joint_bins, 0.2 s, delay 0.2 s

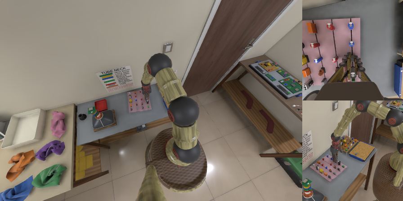R joints -9 35 36 83 1 26 11, 600 96 39, 0 0 -100, -5 -100 0, 10. Torso joints 265. Camera 44 178 998, 47 -11 -88, -22 -97 0

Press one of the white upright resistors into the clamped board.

128 124 127 130 128 130 128 0 128
